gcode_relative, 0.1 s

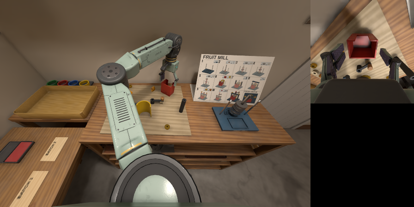R 815 -88 908, 0 0 -100, -64 -77 0, 95. Base. Head 0 49. Camera 234 0 1338, 66 0 -75, 0 -100 0

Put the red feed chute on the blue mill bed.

G91 G1 X0.8 Y-0.1 Z-3.9
